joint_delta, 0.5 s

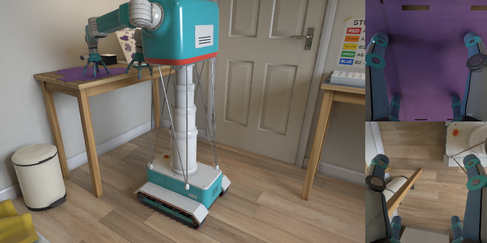R joints 75 3 -80 106 -120 99 162, 269 65 841, 19 -2 -98, -66 73 -15, 126, tips 0 -73 123, 72 0 123, 0 72 123, -72 0 123. L joints 81 15 -81 36 -90 76 79, 597 111 815, 1 0 -100, 73 68 0, 126, tips 0 73 123, 73 0 123, 0 -73 123, -73 0 123. Torso joints 426. Base. Camera -737 1162 1133, 50 -78 -38, -84 -54 0

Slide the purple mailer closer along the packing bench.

L476633475825463483697500t500498501i499500500m500500500r501500501 B500500500
